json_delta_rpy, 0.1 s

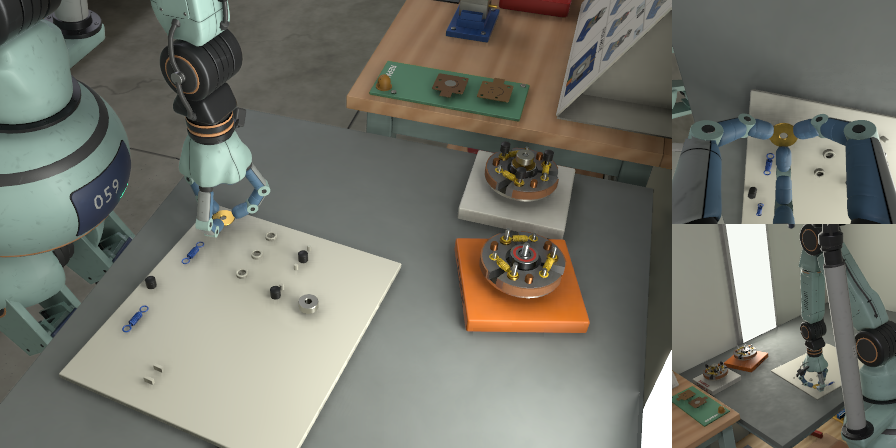R 262 -20 24, 0 0 -100, 91 -42 0, 26, tips 0 -21 132, 18 10 132, -18 10 132. Base. Camera 666 -708 717, -24 70 -67, 95 32 0

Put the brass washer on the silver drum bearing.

{"arm": {"position": {"x": 9.3, "y": 0.2, "z": 13.4}, "grip": 0.07}}
